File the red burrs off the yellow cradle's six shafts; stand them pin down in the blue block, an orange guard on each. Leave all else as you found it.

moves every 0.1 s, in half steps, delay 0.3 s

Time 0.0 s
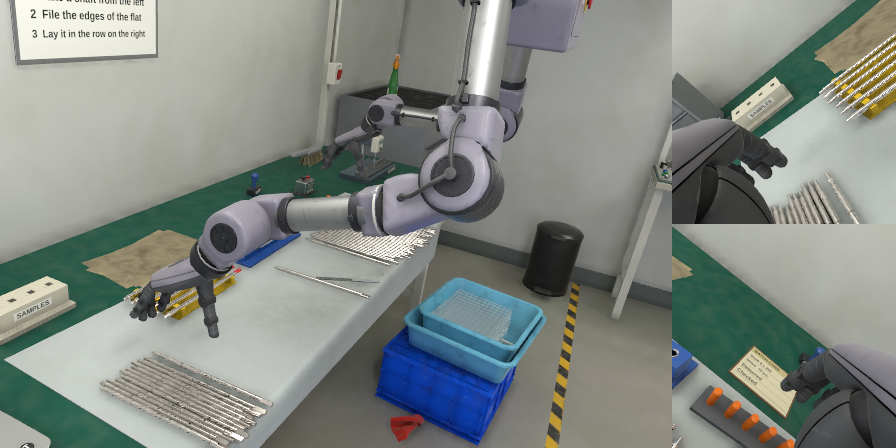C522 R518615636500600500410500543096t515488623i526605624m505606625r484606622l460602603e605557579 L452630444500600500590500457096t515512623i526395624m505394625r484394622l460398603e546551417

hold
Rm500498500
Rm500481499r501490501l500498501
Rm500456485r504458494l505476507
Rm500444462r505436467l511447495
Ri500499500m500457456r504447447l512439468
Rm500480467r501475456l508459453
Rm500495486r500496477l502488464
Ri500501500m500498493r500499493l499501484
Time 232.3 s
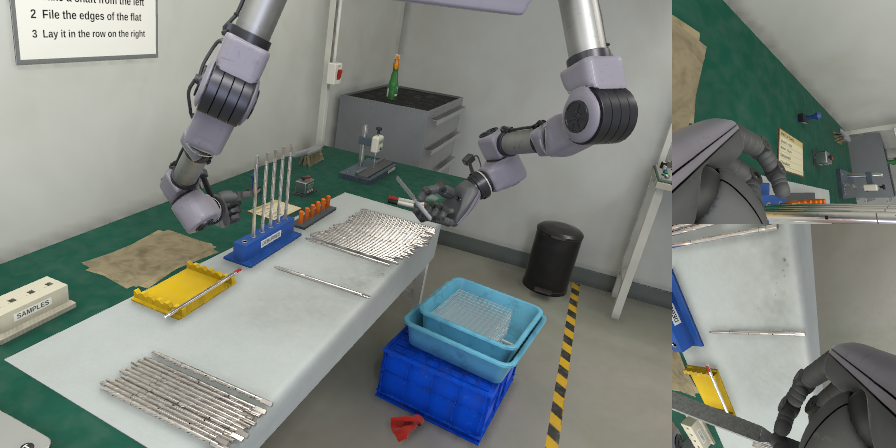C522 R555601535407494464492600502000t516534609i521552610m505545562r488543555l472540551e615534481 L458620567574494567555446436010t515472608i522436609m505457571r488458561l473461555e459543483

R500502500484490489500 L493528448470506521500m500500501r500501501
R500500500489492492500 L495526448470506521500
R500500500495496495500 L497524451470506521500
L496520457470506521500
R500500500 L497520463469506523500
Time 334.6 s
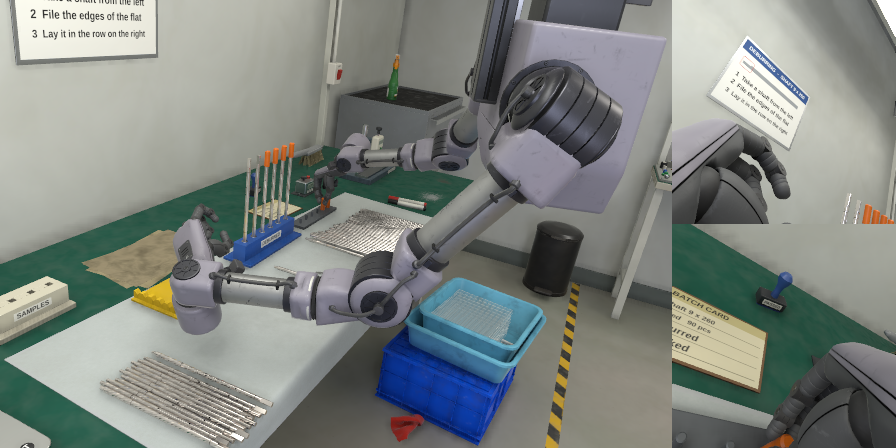C522 R505650663500600500433500574005t515535624i521554625m505557626r489540564l473538558e583582594 L454613504530509595571564471009t515471608i522437609m505457574r489460566l473462559e529600431

R495458495502498500500r500500497l500500498
R482444485504496501500r500501497l500500498
R465438469508494499500
R447432454512492500500t500512496m500491496r500501497l500501498
R437428444511490504500t501513495i500495498r500501498l500501498
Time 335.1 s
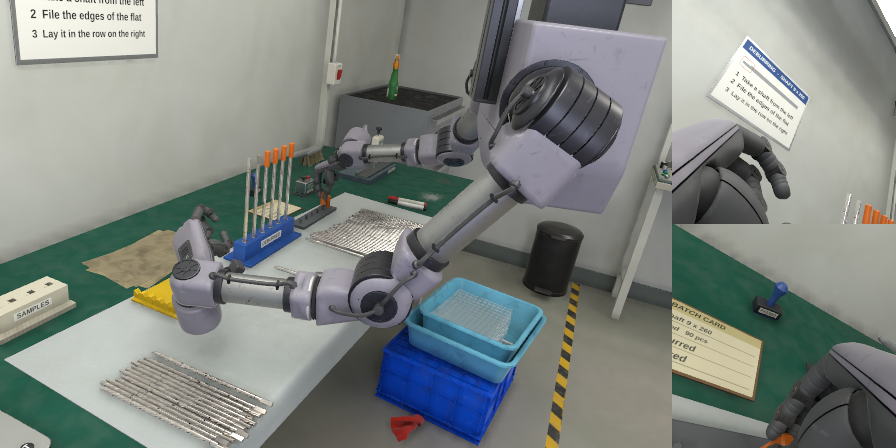C522 R504644662500600501433499574005t515536624i521554625m505557626r489540560l473538555e585579596 L454613504530509595571564471009t515471608i522437609m505457574r489460566l473462559e529600431

R433424441511488506500t501515495r500501498
R437424442509488508500t501516494i500494497m500489495r500501499l500501498
R439422442506488509500r500501499
R443424443502488511500l500501499
R444418441502486511500i500495498
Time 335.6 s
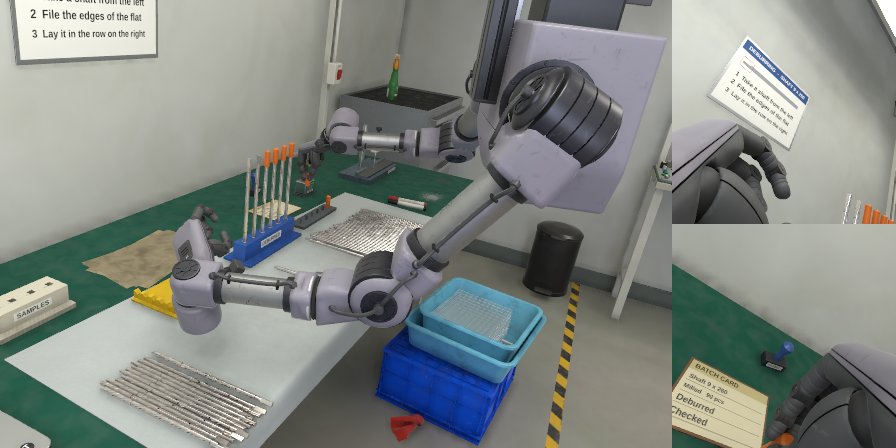C522 R490625650497599511427490568004t515536624i521554625m505557626r488542556l473539552e586577597 L454613504530509595571564471009t515471608i522437609m505457574r489460566l473462559e529600431

R450422440502484511500
R453420435500482510500
R456422431500480512500
R460426430500478510500
R463428422500476510500
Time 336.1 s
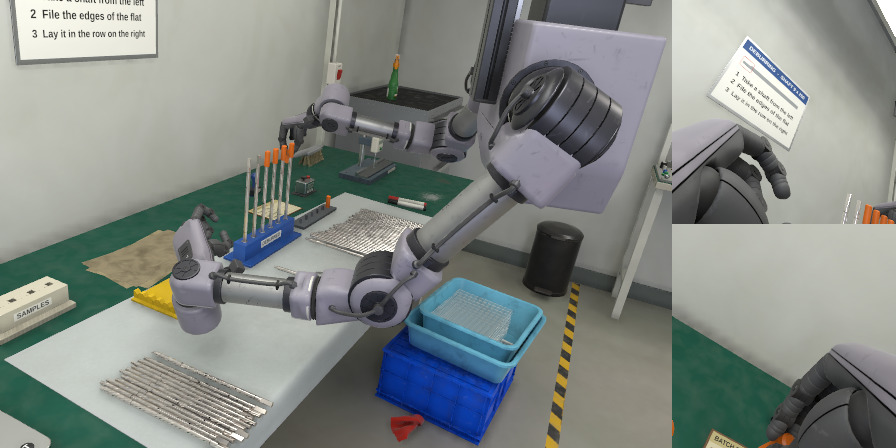C522 R475605634486598514420481558004t515537624i521553624m505557626r488543556l472540551e581578597 L454613504530509595571564471009t515471608i522437609m505457574r489460566l473462559e529600431

R468430417500474510500
R474438410502472511500
R481450403504472511500
R490464399504472513500
R497478392504472513500
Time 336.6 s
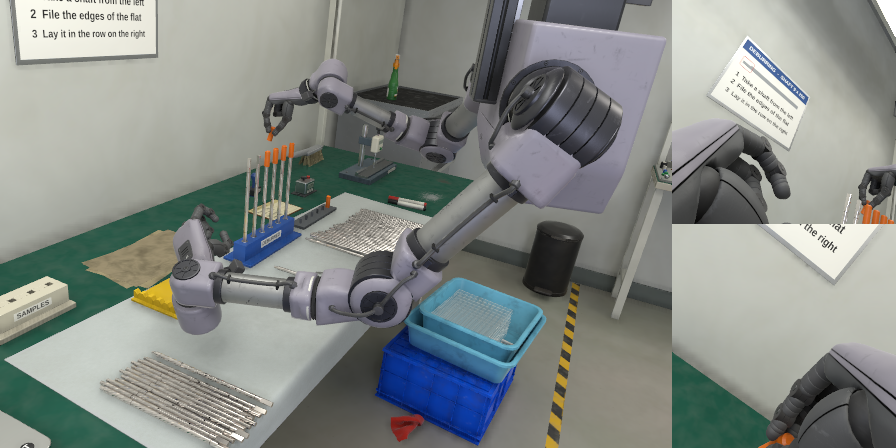C522 R465585614474596510412472540004t515537624i521553624m505557626r488543556l472540551e575578596 L454613504530509595571564471009t515471608i522437609m505457574r489460566l473462559e529600431

R509494392504474513500
R519506394504478513500
R524516411502484513500
R525520431500488510500
R518522455501492506500
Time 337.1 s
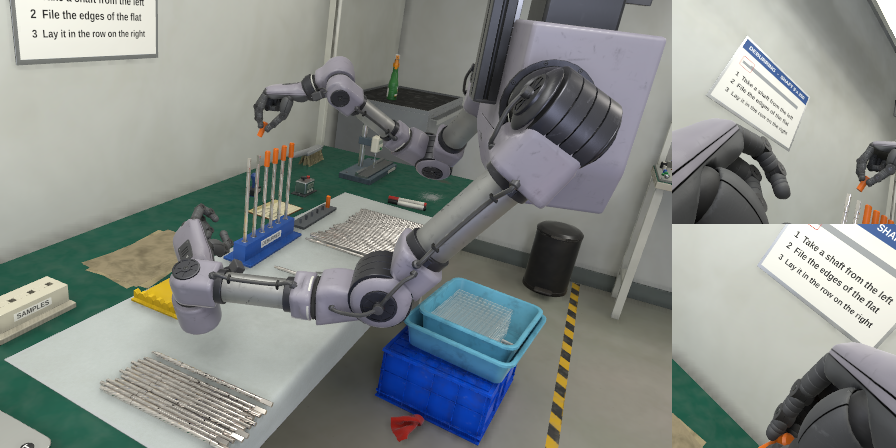C522 R464579587462592507409461516004t515537624i521553624m505557626r488543556l472540551e573587588 L454613504530509595571564471009t515471608i522437609m505457574r489460566l473462559e529600431

R507522481
R501518496t500515494i500496499m500488494
hold
hold
R500500500
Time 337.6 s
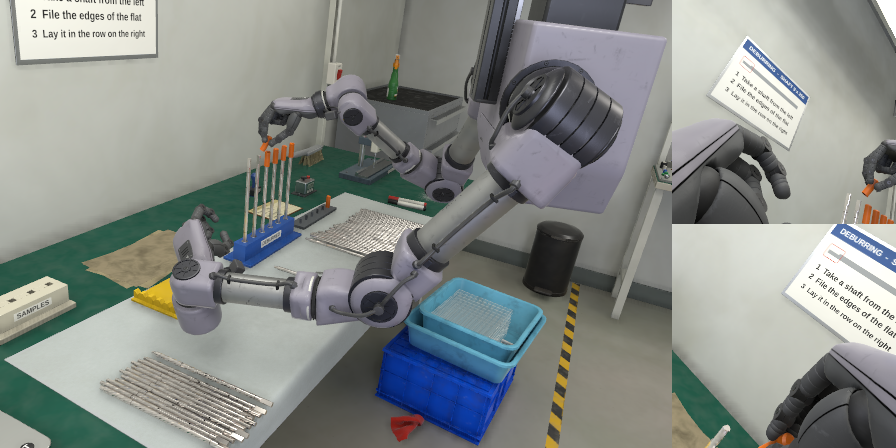C522 R468584573455589505411455509004t515537624i521553624m505557626r488543556l472540551e578598577 L454613503530509595571564471009t515471608i522437609m505457574r489460566l473462559e529600431

hold
R498504500502502500500
R494512497508504501500
R491516494508504501500
R487512496506502501500
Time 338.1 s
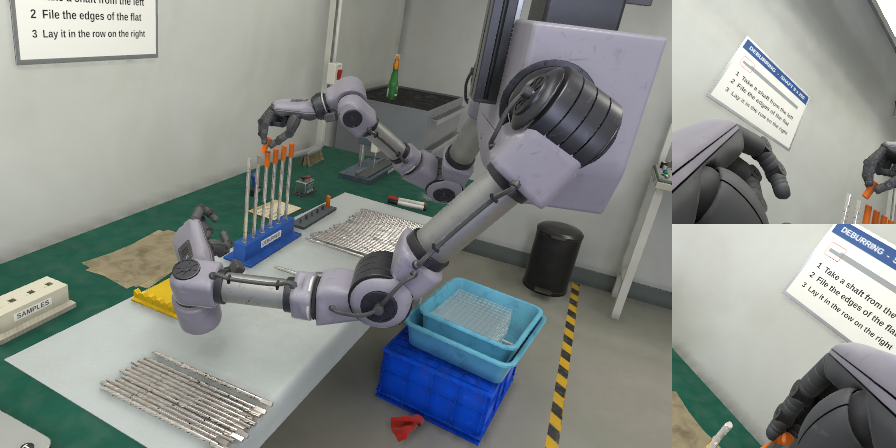C522 R468584574455589505411455509004t515537624i521554625m505557626r488543556l472540551e579598577 L454613504530509595571564471009t515471608i522437609m505457574r489460566l473462559e529600431

R486506501503502494500
R485502503501502482500
R484500501497500471500
R484502501496500465500
R486504501497500463500
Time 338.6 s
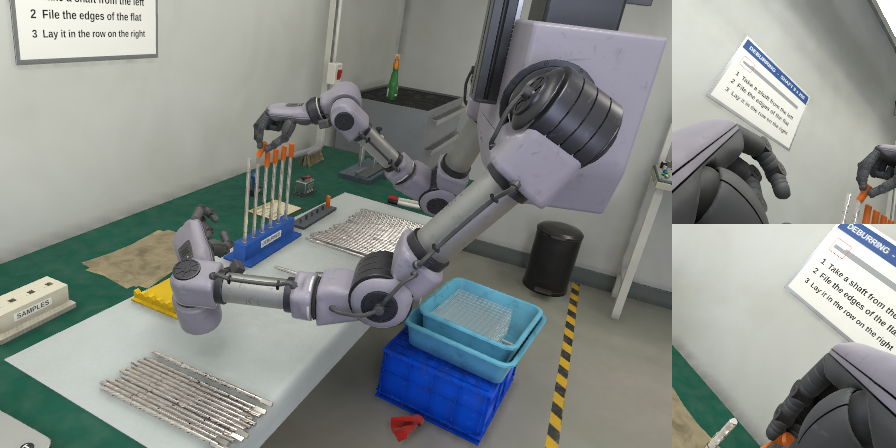C522 R466587573458590510410457509004t515537624i521554625m505557626r488543556l472540551e574603567 L454613504530509595571564471009t515471608i522437609m505457574r489460566l473462559e529600431

R487506502496500465500
R490506500497500471500
R494506499497500481500
R498504500500500490500
hold
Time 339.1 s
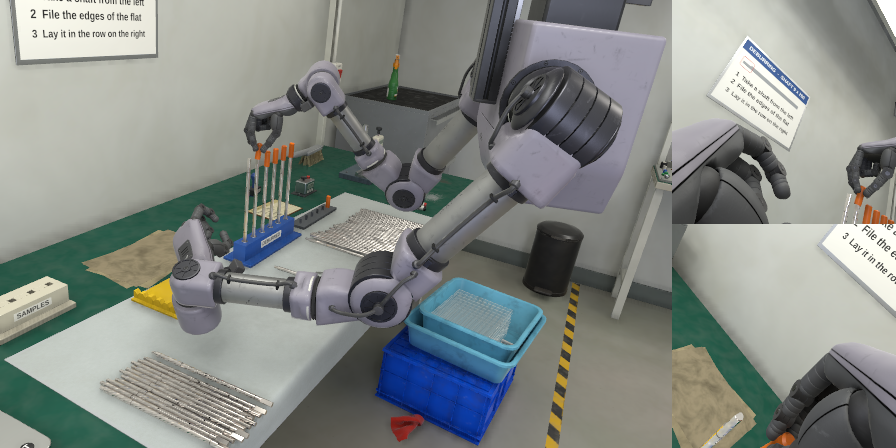C522 R463589574486599507402485510004t515537624i521554625m505557626r488543556l472540551e553600562 L454613504530509595571564471009t515471608i522437609m505457574r489460566l473462559e529600431

R500500500500500498500
hold
hold
R500508500502500502500
R500516500503500505500
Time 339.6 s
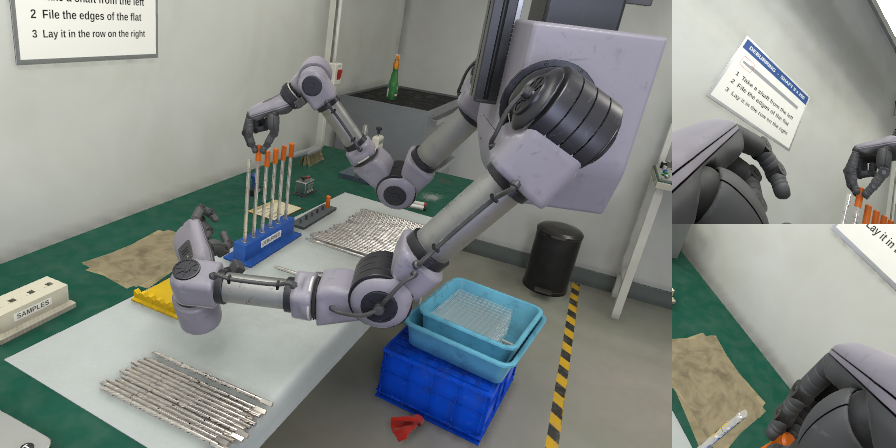C522 R463589573493600507401493510004t515537624i521554625m505557626r488543556l472540551e548598559 L454613504530509595571564471009t515471608i522437609m505457574r489460566l473462559e529600431

R502524500503500505500
R502526500t500515495m500487493
R500522500
R498514500
R498508500
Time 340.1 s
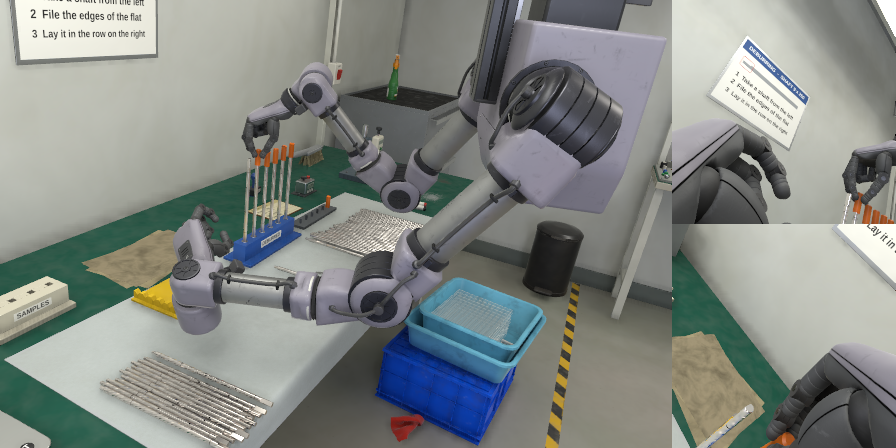C522 R463594574491599508401490510004t515537624i521554625m505557626r488543556l472540551e551601558 L454613503530509595571564471009t515471608i522437609m505457574r489460566l473462559e529600431

hold
R502502500
R502502500
Rt500511496i500497499m500490495
R500502500500502500500t500504499i500499500m500497499
R500502500500504500500t500499500i500501500m500501500
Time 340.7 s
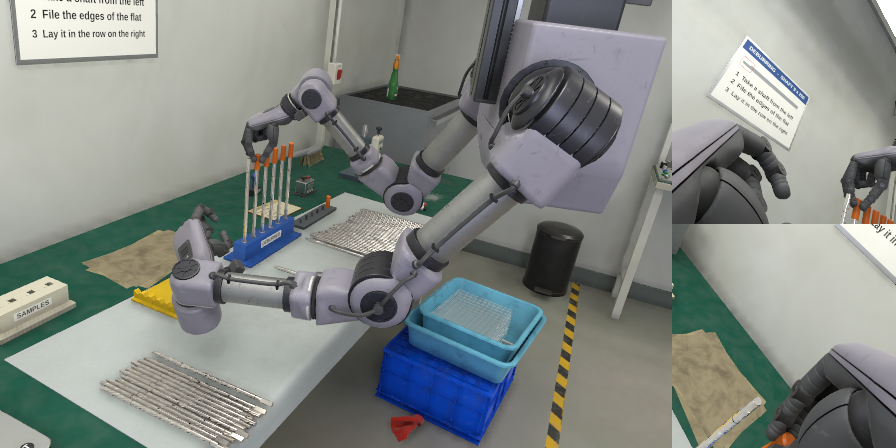C522 R462595574491599508401490510004t515536624i521553625m505557626r488543556l472540551e552601558 L454613504530509595571564471009t515471608i522437609m505457574r489460566l473462559e529600431

R500502500500506500500
R500502500500506500500t500499500i500501500
R500492500500502500500i500501500m500501500
R500480502t500497500i500504500m500503500
R501464514500498498500t500493500i501511500m500507499r500499503l500499502
R503456529499500496500t500491500i501512500m500509499r500499505l500499504
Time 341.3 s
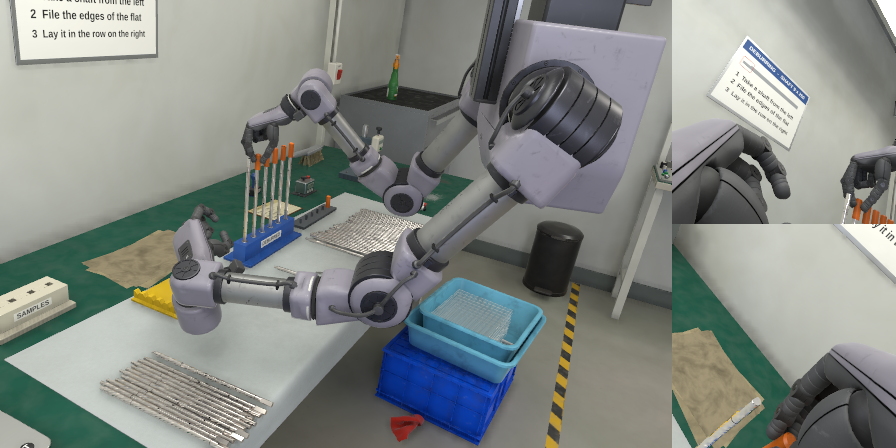C522 R462595574491599509401490513007t515534624i521555625m505559626r488543556l472540551e552602556 L454613504530509595571564471009t515471608i522437609m505457574r489460566l473462559e529600431

R505466562497510491500t500494500m500506499r500499506l500499504
R510484593496522487500t500498500m500502500r500499506l500499505
R517494611494528487500r500499505l500499504
R522498614494528487500r500499504l500499504
R527506611494528487500
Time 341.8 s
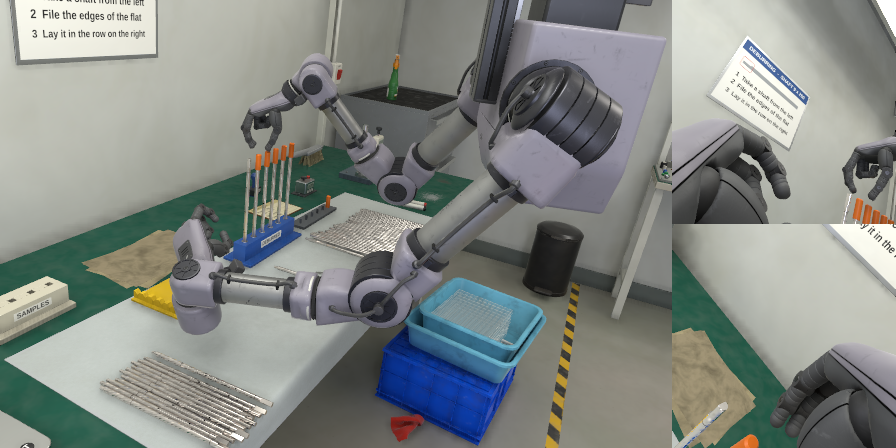C522 R463588580494600508401493516026t515526624i522566625m505568625r488542560l473539554e549596565 L454613503530509595571564471009t515471608i522437609m505457574r489460566l473462559e529600431

R529516607494528487500
R532528603494526487500
R536536602494524489500
R539546597494524489500
R542554591496522491500
